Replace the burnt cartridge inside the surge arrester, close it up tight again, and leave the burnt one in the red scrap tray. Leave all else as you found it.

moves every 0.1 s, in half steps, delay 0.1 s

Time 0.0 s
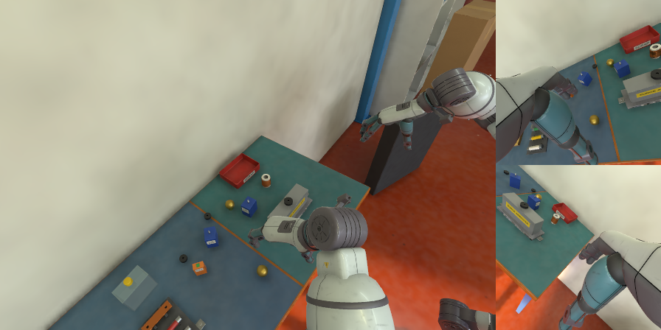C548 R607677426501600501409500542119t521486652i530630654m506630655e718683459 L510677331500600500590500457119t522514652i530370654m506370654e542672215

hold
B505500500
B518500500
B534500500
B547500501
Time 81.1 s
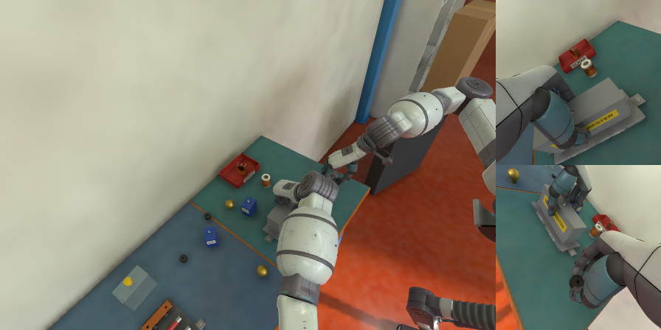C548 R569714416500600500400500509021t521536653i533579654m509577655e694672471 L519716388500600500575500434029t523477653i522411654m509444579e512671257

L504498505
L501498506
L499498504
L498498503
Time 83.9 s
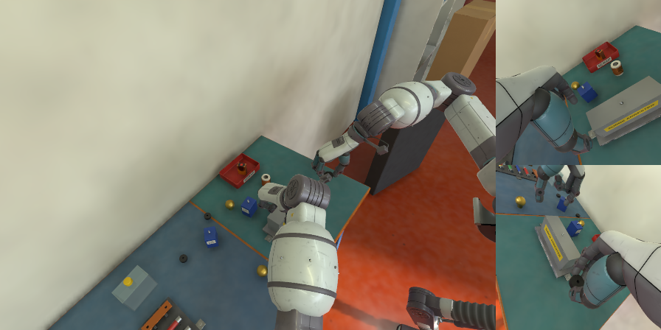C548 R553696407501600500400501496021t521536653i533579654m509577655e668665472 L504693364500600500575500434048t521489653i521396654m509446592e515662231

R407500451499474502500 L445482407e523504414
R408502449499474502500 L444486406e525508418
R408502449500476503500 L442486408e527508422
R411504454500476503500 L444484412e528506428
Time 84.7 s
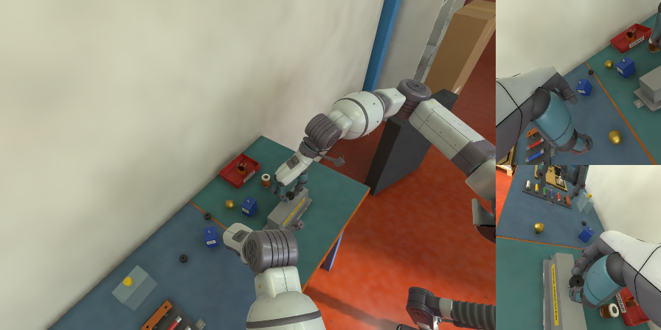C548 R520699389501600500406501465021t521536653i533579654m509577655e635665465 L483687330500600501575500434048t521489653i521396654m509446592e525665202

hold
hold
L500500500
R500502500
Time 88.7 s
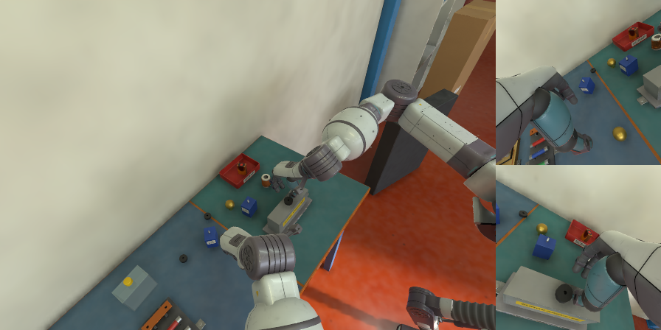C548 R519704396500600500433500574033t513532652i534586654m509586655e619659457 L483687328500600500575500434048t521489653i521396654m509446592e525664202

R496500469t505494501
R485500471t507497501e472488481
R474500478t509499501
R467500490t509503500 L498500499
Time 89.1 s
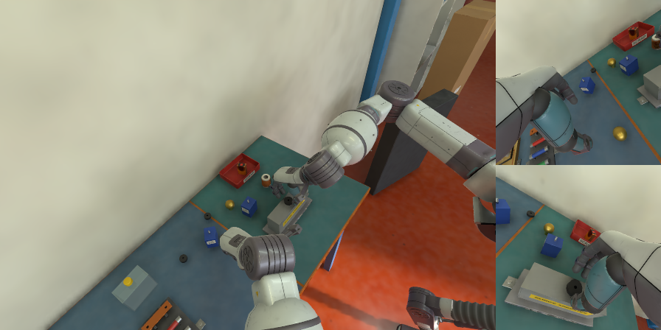C548 R517703390500600500432500574043t517523654i534586654m509586655e614657454 L482687328500600500575500434048t521489653i521396654m509446592e525664202

R466502504t508506500
R469502517t505508499
R479502527t502509499
R492502534t499510499
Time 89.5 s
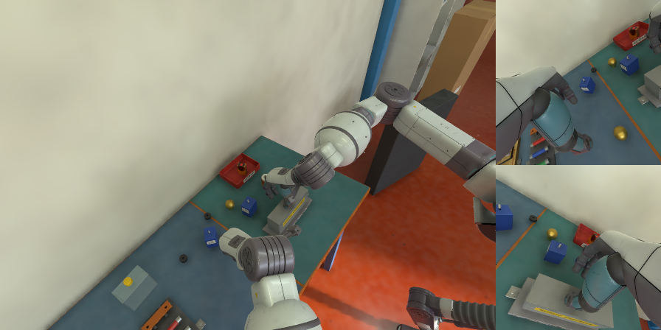C548 R511704392500600500432500574041t527525654i534586654m509586655e612658452 L482687328500600500575500434048t521489653i521396654m509446592e525664202

R506500535t496509499
R516500532t493507499
R527500524t489503499
R534500511t488497500
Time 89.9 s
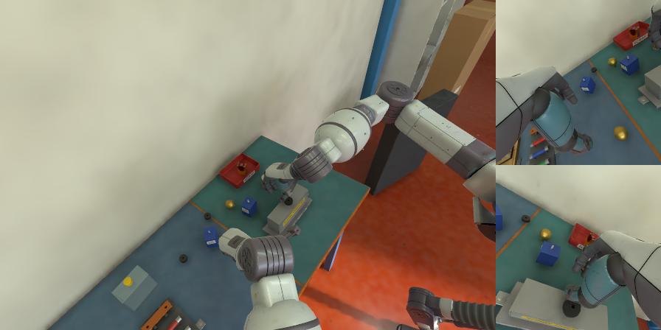C548 R513704398500600500433500574026t527539652i534586654m509586655e616658455 L482687328500600500575500434048t521489653i521396654m509446592e525664202

R535500497t489493501
R529502482t492489501
R518502473t496487502
R507502468t500487502
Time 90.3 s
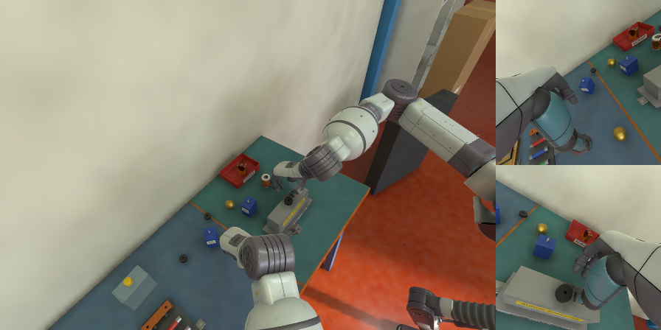C548 R519704396500600500433500574031t514535652i534586654m509586655e619658457 L482687329500600500575500434048t521489653i521396654m509446592e525664202

R494502468t504489502
R483502469t507493501
R473502479t508497501
R468502493t508502501
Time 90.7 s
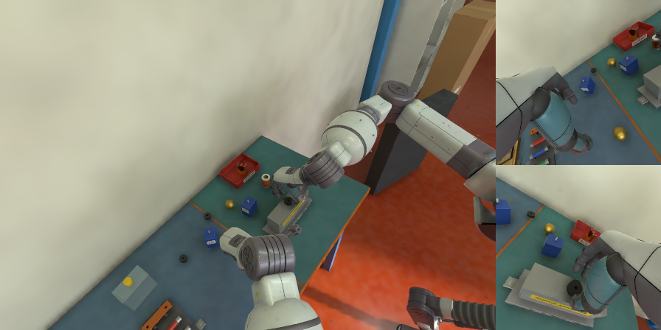C548 R516704390500600500432500574044t518521653i534586654m509586655e614658453 L482687328500600500575500434048t521489653i521396654m509446592e525664202

R468502506t506505500
R474502518t504507500
R482500527t502509499
R492500534t499511499
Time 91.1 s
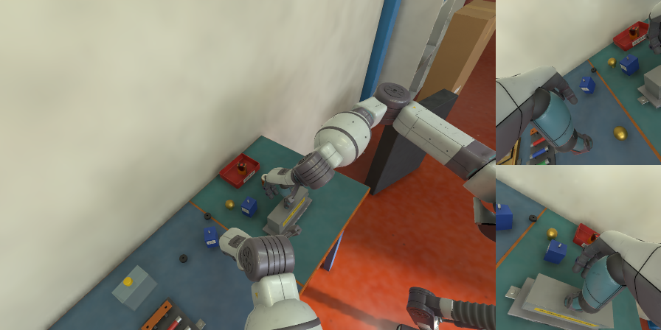C548 R511704392501600500432500574044t527522654i534586654m509586655e612658452 L482687328500600500575500434048t521489653i521396654m509446592e525664202

R506500535t496511498
R520502533t492510498
R530502523t488506499
R537500511t486499500
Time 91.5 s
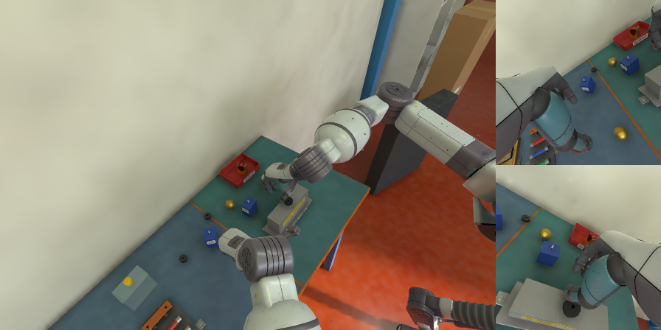C548 R513704398500600500433500574026t527540651i534586654m509586655e616659455 L482687328500600500575500434048t521489653i521396654m509446592e525664202

R535500494t489493501e518492509
R527502481t493490502
R516500472t497488502
R507500468t501488502
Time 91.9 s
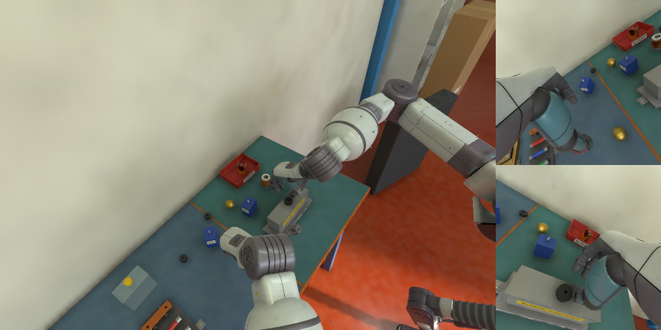C548 R519704396500600500433500574031t514535652i534586654m509586655e619658456 L482687328500600500575500434048t521489653i521396654m509446592e525664202

R494502468t504490502
R482502471t507494502
R472502481t509497501
R468502493t509502500
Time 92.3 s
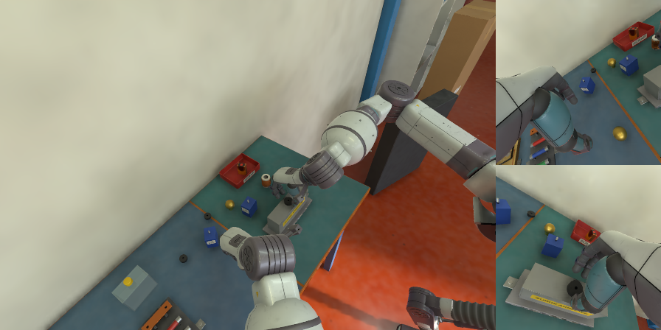C548 R516704390500600500432500574044t516522654i534586654m509586655e614658453 L482687328500600500575500434048t521489653i521396654m509446592e525664202

R470502507t508505500
R473500519t506508499
R482500529t503510499
R494500534t499511499
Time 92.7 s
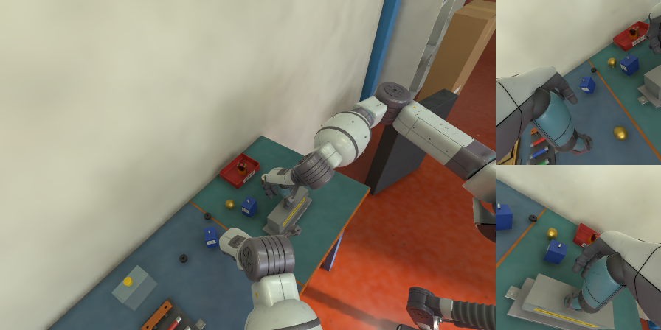C548 R511704393500600500432500574043t528523654i534586654m509586655e612658452 L482687328500600500575500434048t521489653i521396654m509446592e525664202

R509500535t496511499
R520500530t492508499
R531502522t489504499
R537500508t488498500
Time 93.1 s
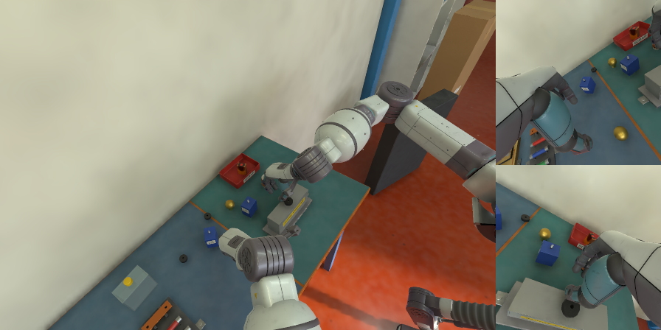C548 R513704398500600500433500574026t527540652i534586654m509586655e617659455 L482687328500600500575500434048t521489653i521396654m509446592e525664202

R535500491t490493501
R527502475t492489501
R520502455t496487502
R512504441t500487502
